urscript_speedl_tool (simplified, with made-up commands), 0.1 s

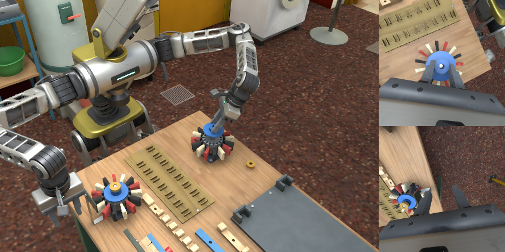R -301 823 554, 0 100 0, -78 0 -62, 50. L 111 865 968, -45 89 -1, -3 0 100, 33. Base. Camera 1010, 2 67 74, 100 -2 0

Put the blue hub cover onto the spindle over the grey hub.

right: speedl(in_tool([0.000, 0.000, 0.000, 0.00, 0.00, 0.00]), a=5)
right: rq_move(138)
left: speedl(in_tool([-0.017, -0.002, 0.034, 0.00, 0.00, 0.00]), a=5)
left: rq_move(199)
set_base([0.000, 0.000, 0.00])
